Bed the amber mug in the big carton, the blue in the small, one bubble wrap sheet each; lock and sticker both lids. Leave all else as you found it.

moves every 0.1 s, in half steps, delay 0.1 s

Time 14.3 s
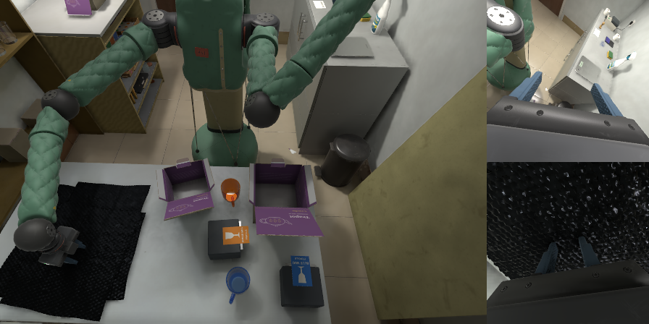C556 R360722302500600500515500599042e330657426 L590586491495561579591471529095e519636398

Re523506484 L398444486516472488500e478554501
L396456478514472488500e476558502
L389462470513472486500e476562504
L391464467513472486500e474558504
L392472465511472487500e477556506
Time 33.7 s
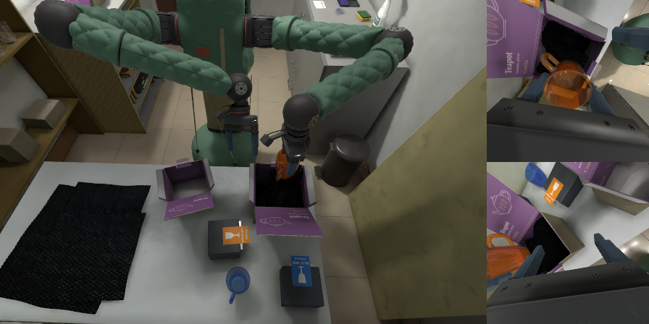C556 R501668378506582443416535541096e379577420 L539658358500600500490500600073e628608448

R456498529489474523500
R470500520492474525500
R494502500490474525500e528482503
R517500484490476527500
R529498474490476527500
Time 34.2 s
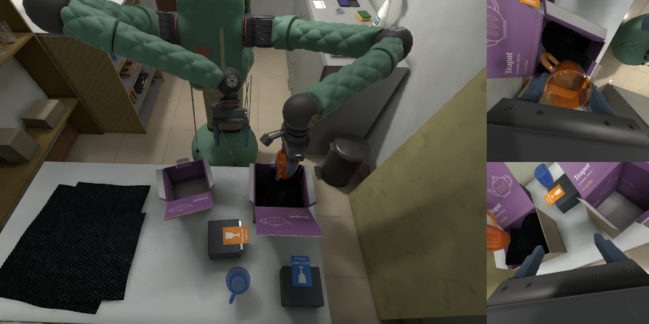C556 R495668381503576436403517516096e381570424 L539658358500600500490500600073e628608448

R529494474490476525500
R515494484493484514500
hold
hold
hold
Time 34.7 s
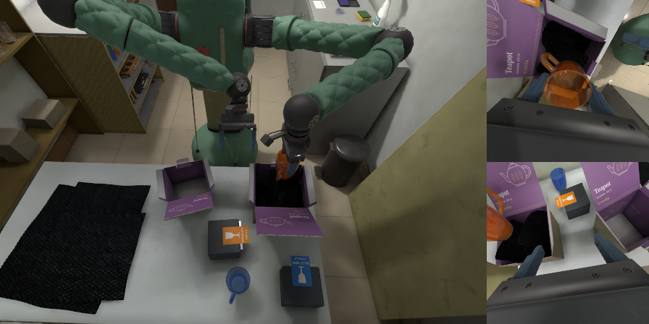C556 R499668377501573432400504502096e387568424 L539658358500600500490500600073e628608448

hold
hold
L500538502
L499582502
R499498502 L499606502e501546485
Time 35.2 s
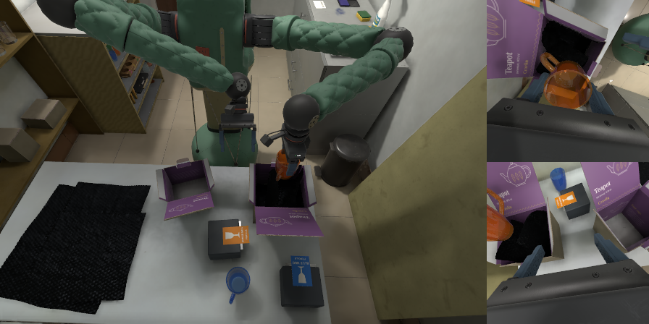C556 R499668377501573432400504502096e387568424 L539660358500600500490500600073e628609448

L499602502e496538484
L499604504
L497600505
L497596503
L499586502e489536480
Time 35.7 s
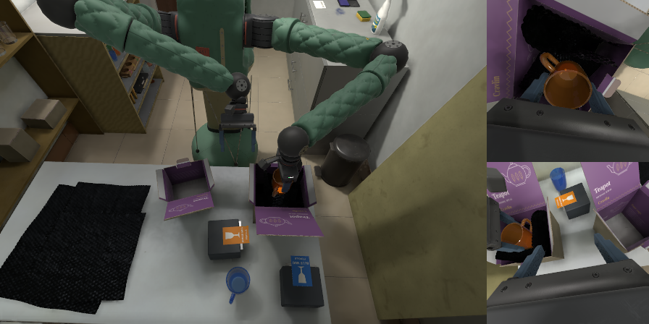C556 R499668377501573432400504502096e387568424 L539691358500600500490500600073e629622445

L499574502
L499558502500500500500
L499540502
L499522502
hold
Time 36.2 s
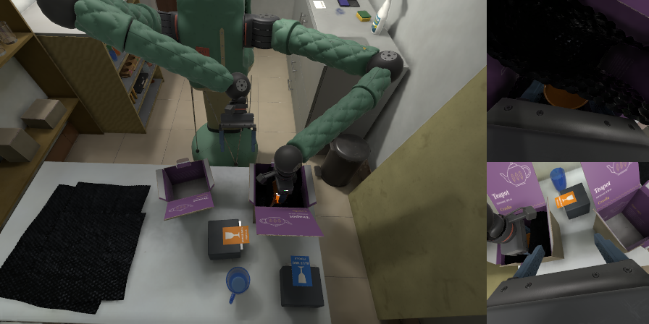C556 R499668377501573432400504502096e387568424 L539708358500600500490500600073e629627443

L499502502
hold
hold
L499498502500500500513
L501496504
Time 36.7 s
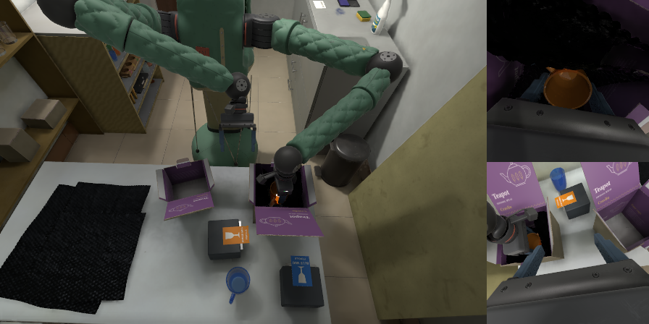C556 R499668377501573432400504502096e387568424 L539708358500600500490500600073e628627443

L501494504
L499492502
hold
L497484503
L499450502
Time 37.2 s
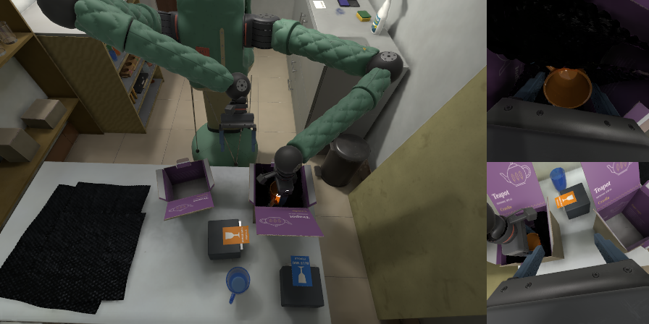C556 R499668377501573432400504502096e387568424 L539708358500600500490500600086e629627444

R502490500 L499412502e496470501
R523458492 L500390502e494460501
R548432484 L506388499500500500460e497462505
R572456474 L523398494500502510460
R581506470 L542412487501506520460
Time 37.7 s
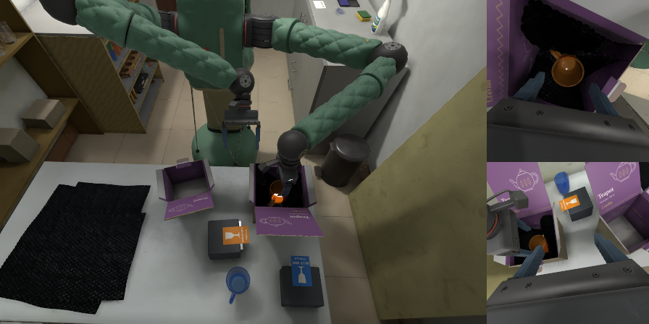C556 R506659374501573432400504502096e394565425 L540685358499600500491500600086e631618448

R569560473 L567436479500508527460
R549584480 L582456472499508529460
R520560491e543542475 L588480472499508529460e532530537
Re522518490 L588492472499508529473e527532533
R495494505498500500500 L588494474498508532500e523536527
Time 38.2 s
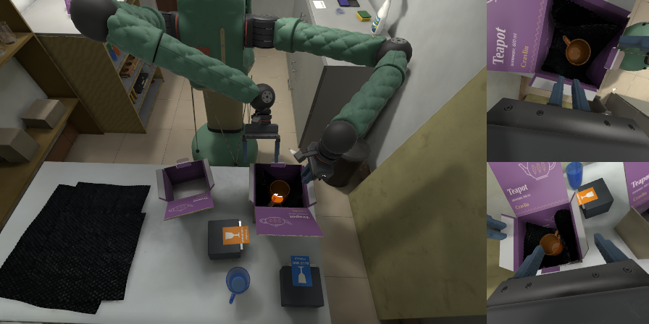C556 R520673368501573432400504502096e407574419 L560674351474597501498499600000e640623460

L586496474498508532500e517536520
L558498484499504521500
L521500493
hold
hold
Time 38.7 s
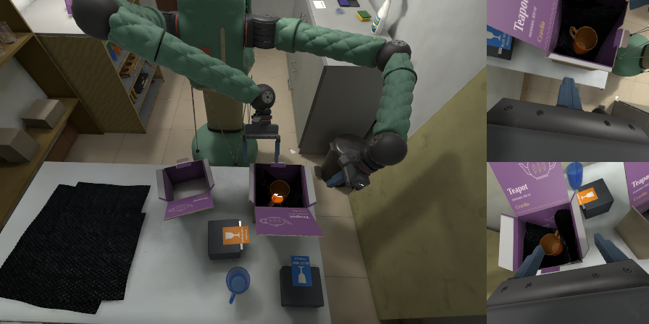C556 R520673369501573432400503502096e407574419 L575673346457590501502500600000e644628464

hold
hold
L499496502
R499496502 L497496503
hold
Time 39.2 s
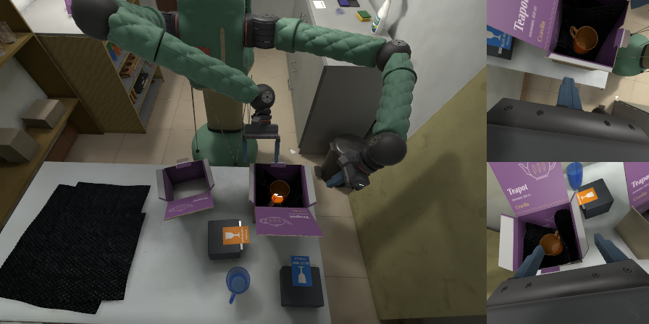C556 R520673369501573432400503502096e407574419 L575673346458591501502500600000e644627464

hold
R497496503
hold
R499510502500500498500 L488514503
R499534502500500494500 L469546501
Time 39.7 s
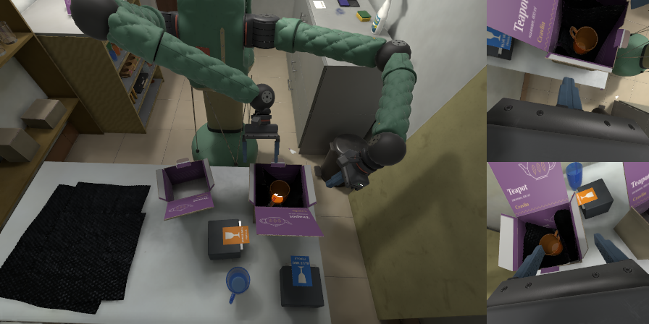C556 R519673369501573432400503502096e407574419 L574673346458591501502500600000e644628464

R502540501501500487500 L459554502500502500500
R506522500500500482500 L459532502
R513500501499500478500 L464506505
R517486504500500482500 L470490505
R521482503499500488500 L474488504
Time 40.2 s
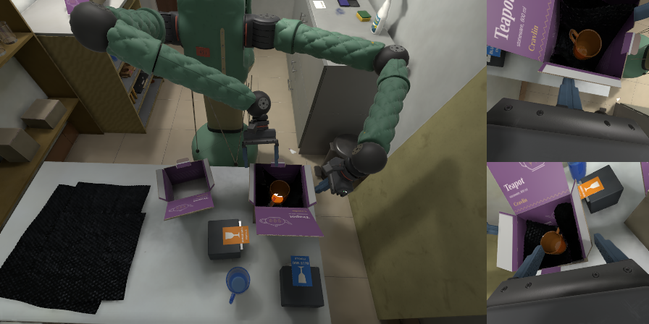C556 R522679368511572432402517502096e403581415 L565682346458591502503500600000e642630461

R525484502499500494500 L478492503
R529492501 L474496502e487498481
R533498500 L467500502e484498475
R531506501 L462506503e484502475
R532514502 L462512503e484506475
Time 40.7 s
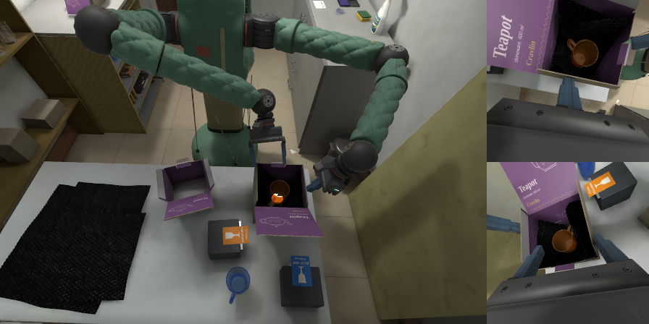C556 R529677368513572431402521503097e409582415 L558682347458591501503500600000e640629458

R529518501 L464514503
R525518502 L470510503
R519516503499500504500 L474508504
R513514501499500515500 L482504502
R509514502501500522500 L488502503
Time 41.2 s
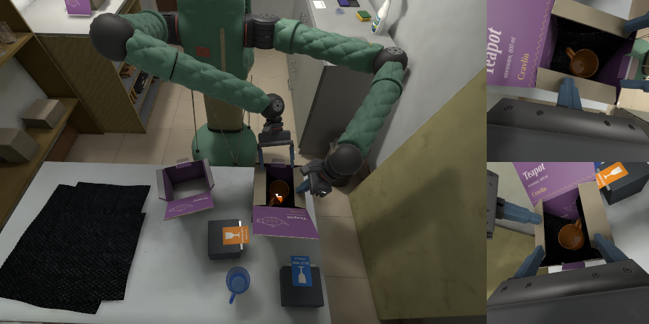C556 R536682368512572431402519503097e416585413 L551685347458591501503500600000e638629456

R505516503501500529500
R503512503500500525500 L510484500500500508500
L535458493499500521500
L555452480499498531500
L561470464501500537500
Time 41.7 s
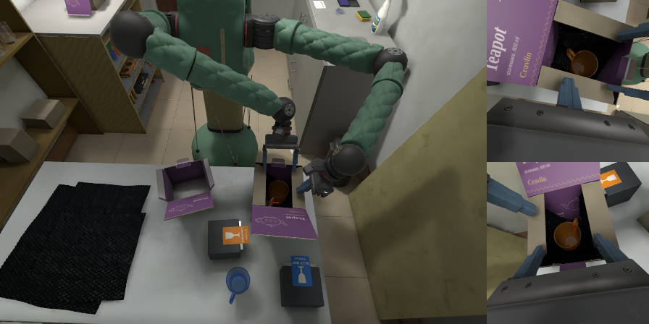C556 R537686368498573432400500503096e427584415 L555681346449586501503500600000e641632459

L554490445501500537500
L547500431500500535500e473538459
L526502421500500535500e459538442
L502502415501500537500e441542422
L483500414500500535500e429548413
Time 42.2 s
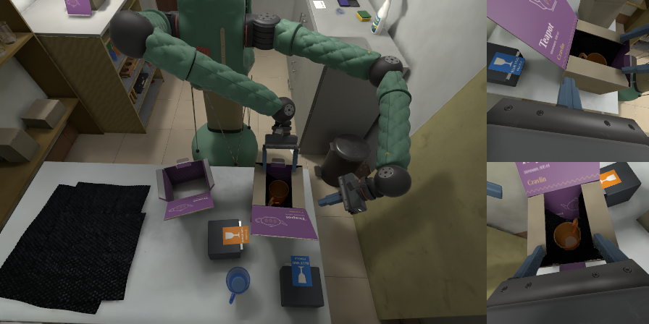C556 R537686368498573432400500503096e427584415 L567680328424565502503500600000e635640450

L474500414500500535500e418552411
L463502425499498531500e419550415
L447502445501498522500e426540428
L433496469500500510500e442528448
L423494490499500504500e461514466
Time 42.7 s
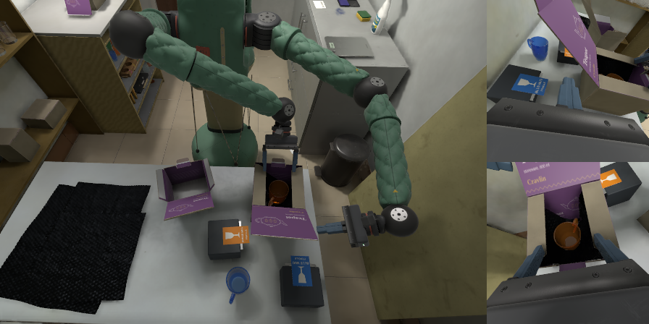C556 R537686368498573432400500503096e427584415 L560681310410544502503500600000e622648436

L439480511
L470450530
L494432543
L499436548
L499450554506500499540
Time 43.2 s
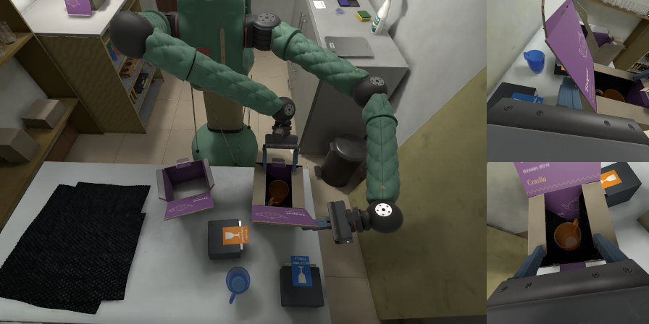C556 R537686369498573432400500503096e427584416 L548672314409542502502500600000e625645439

L499456564516500500540
L497466565525500500540
L496480559529500499540e511490512
L489498548526502498540
L483510541525502500540
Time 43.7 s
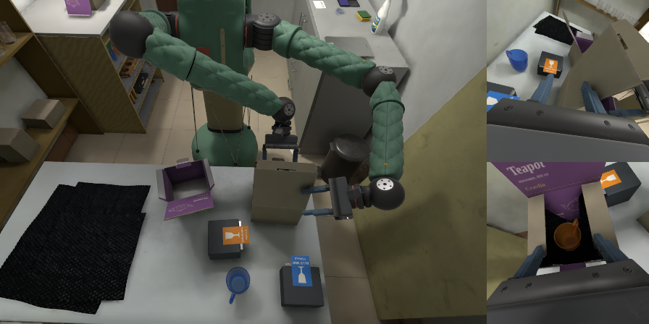C556 R537686368498573432400500503096e427584415 L548664329410542509502483598075e632641447

L480524536523500501526
L485534531520500499500
R498486507 L486536528518500500500
R498468517 L488532526512500499500
R498458544502500501500e504480509 L490528525506500499500
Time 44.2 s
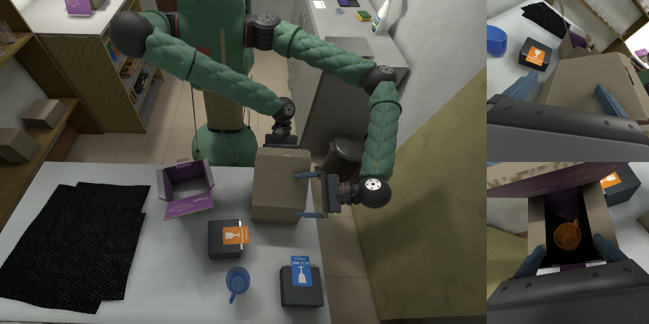C556 R537684369498573432400500503096e426583416 L544672337410539517502464593109e634644449

R501460578506500500500e507476513 L492522527
R502466598510500500500 L492520525
R500470601512500499500 L493522520500500500500
R500476576510500500500 L492524516
R499488537 L495522512
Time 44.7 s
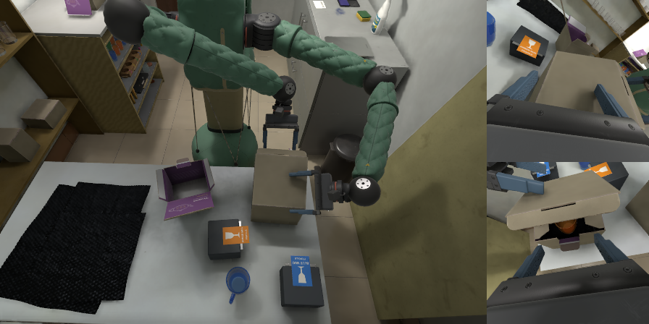C556 R538675390499578437400500502096e425575420 L542679343410539518502463593109e636646452

L496516509
L498512509498500500500e494508491
L498506507496500501500e494502491
L497500505e494504493
L497498505e491510488
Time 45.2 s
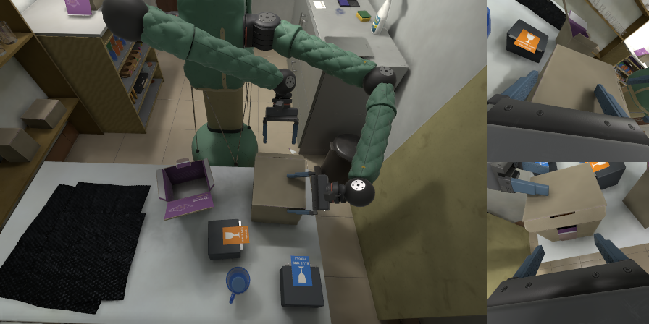C556 R538675392498579438400500502096e425575420 L542684344410539517502464593109e637647453

hold
hold
hold
hold
R499508469500506500500 L493496504500506498500
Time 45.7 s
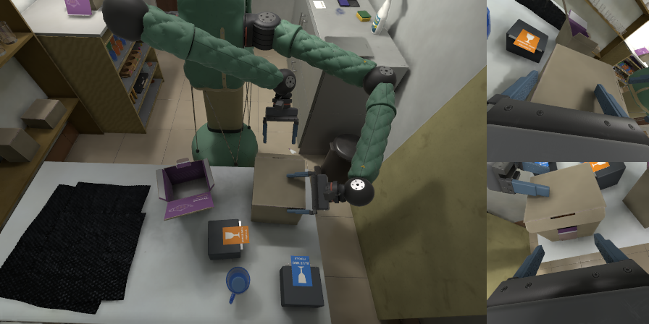C556 R538675392498579438400500502096e426574420 L542684344410539517502464593109e637647453

R500520440500510500500 L489496505500510498500
R499526447 L488496503
R498520474
R496512493 L499494504
R497508495
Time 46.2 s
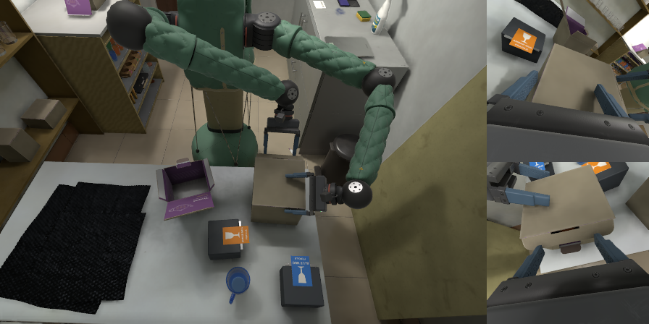C556 R538680382496579439400500507096e427579418 L541684344411540521506464593110e635647451

R497506495
R498506492
R498510492 L499500502496500501500
R498516492 L499500504492500502500
R499518494 L499500504490500500500
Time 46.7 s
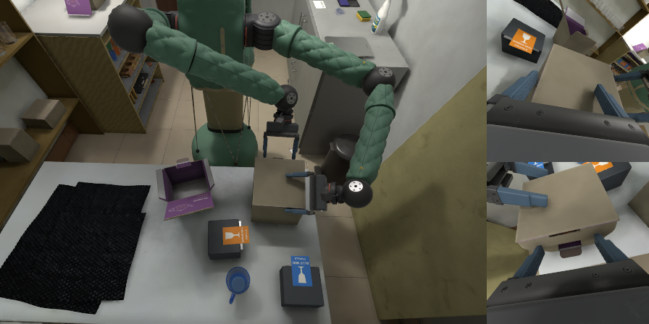C556 R538683380496579438400500507096e427581417 L541684345411540521506465594109e636647451

R497516497 L497500505490500500500
R496514501 L497502505490500500500
R497510503 L499502504490500500500
R499504504 L499500504490500500500
R499500504 L499500504492500500500
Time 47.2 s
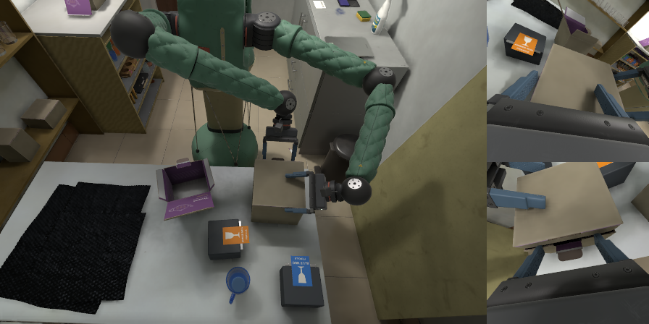C556 R538688379496579438400500507096e428584415 L541685345410541517507475597109e638648454

R500498506 L497500505492500500500
R499496511 L497500505492500500500
R500490525 L499500504492500500500
R501486537502500500460 L499500502492500500500
R501488537508500498460 L499500502492500500500
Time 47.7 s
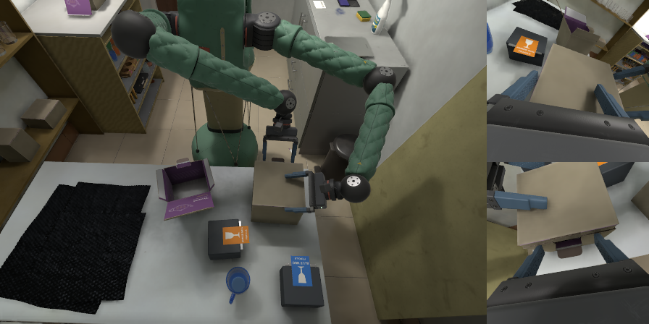C556 R538687382496579438400500507096e429583416 L541686346410542514507482598109e639649456

R499494531512500499460 L499500504492500500500
R499496523514500499460 L499500502492500500500
R499498521516500498460e498520492 L497500503494500500500
R499496521516500498460 L497498503496500501500
R501494520516500498471 L499498504496500501500
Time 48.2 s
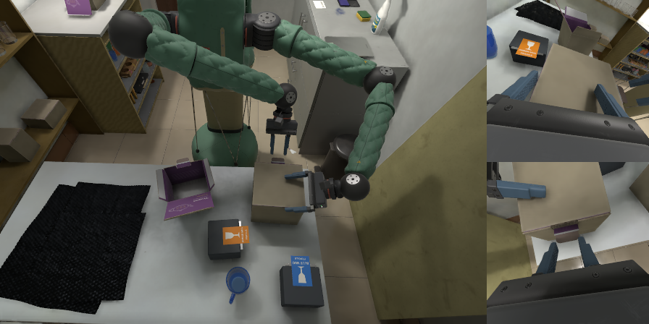C556 R538687389497585448400500507018e426584415 L541687346410542511507488599109e639650457

R499496515
hold
hold
hold
hold
hold
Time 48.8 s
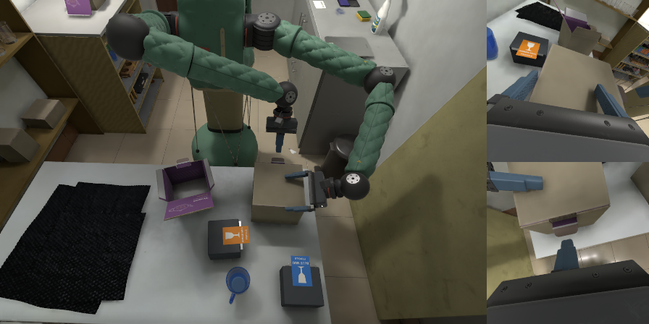C556 R538687391497588453400500507000e425585414 L541687346410542510507489599110e640650457

hold
hold
R498498500
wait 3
R496524501502500500500 L496502501e490500486
R495548497504500501500 L496506501
R497540486
